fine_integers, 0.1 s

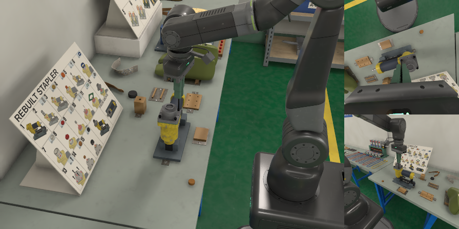R 423 -81 1023, 0 0 -100, 23 97 0, 3. Base. Camera 261 821 1673, 15 -77 -62, -98 -20 1
42279,-8142,102342,3597,31189,35,325,0,0,0

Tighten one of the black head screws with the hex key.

42319,-8156,102013,3325,31223,37,7,-2,-2,0
